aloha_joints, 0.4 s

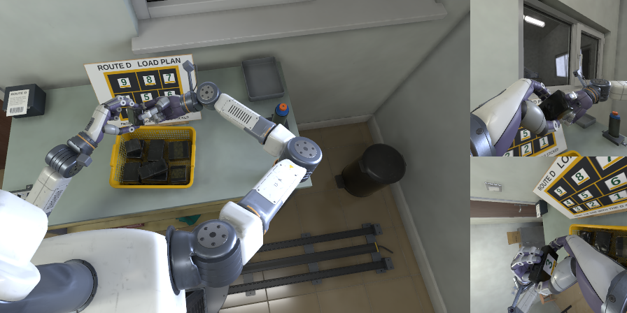R joints 56 48 -68 96 140 -47 54, 500 -37 309, -45 87 19, 58 45 -68, 80, tips 15 1 125, 24 96 125, 6 97 125, -9 40 59, -21 39 54. L joints 18 27 -35 126 26 -32 49, 499 -23 312, 29 -82 -50, -79 9 -61, 45, tips 15 -15 124, 23 -74 125, 6 -75 125, -10 -43 56, -22 -42 51. Torso joints 818. Base. Camera 46 -255 1052, 35 -6 -93, -15 -99 1
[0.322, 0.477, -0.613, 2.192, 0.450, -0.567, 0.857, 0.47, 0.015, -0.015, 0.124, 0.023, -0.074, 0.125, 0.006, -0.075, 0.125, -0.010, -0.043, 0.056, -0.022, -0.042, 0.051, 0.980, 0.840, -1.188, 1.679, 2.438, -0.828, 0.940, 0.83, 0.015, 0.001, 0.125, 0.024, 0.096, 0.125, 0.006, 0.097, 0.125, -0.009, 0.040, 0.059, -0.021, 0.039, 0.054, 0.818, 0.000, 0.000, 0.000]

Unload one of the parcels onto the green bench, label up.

[0.332, 0.528, -0.591, 2.229, 0.492, -0.582, 0.867, 0.68, 0.015, -0.006, 0.124, 0.023, -0.086, 0.125, 0.006, -0.087, 0.125, -0.010, -0.041, 0.060, -0.022, -0.040, 0.054, 0.986, 0.855, -1.176, 1.649, 2.438, -0.876, 0.924, 0.68, 0.016, 0.029, 0.124, 0.023, 0.081, 0.127, 0.006, 0.082, 0.125, -0.010, 0.042, 0.057, -0.021, 0.041, 0.052, 0.818, 0.000, 0.000, 0.000]
